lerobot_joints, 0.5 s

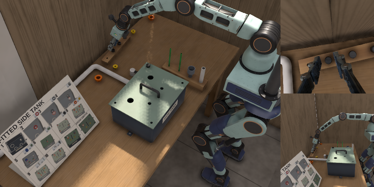R joints -4 78 4 46 -6 34 2, 804 75 74, 39 4 -92, 10 -99 0, 36. Torso joints 338. Base. Camera -113 1114 1324, 36 -52 -78, -82 -57 -1
{"j1.pos": -3.9, "j2.pos": 77.5, "j3.pos": 3.9, "j4.pos": 46.2, "j5.pos": -5.7, "j6.pos": 33.5, "j7.pos": 2.4, "grip.pos": 26, "t1.pos": 338.3, "forward.pos": 0.0, "left.pos": 0.0, "turn_left.pos": 0.0}

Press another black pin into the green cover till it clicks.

{"j1.pos": -4.1, "j2.pos": 80.7, "j3.pos": 3.8, "j4.pos": 43.8, "j5.pos": -5.7, "j6.pos": 32.7, "j7.pos": 2.3, "grip.pos": 26, "t1.pos": 338.4, "forward.pos": 0.0, "left.pos": 0.0, "turn_left.pos": 0.0}
